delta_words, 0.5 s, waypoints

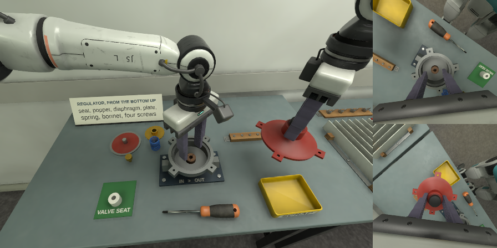R 263 292 271, 0 100 0, -65 0 -76, 47. L 13 381 272, 0 100 0, -71 0 -71, 49. Base. Head 0 46. Camera 489, 0 72 70, 100 0 0

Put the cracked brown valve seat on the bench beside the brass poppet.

R up 1 close 10 L down 37 near 1 tipaway 0 B500500500 E499500
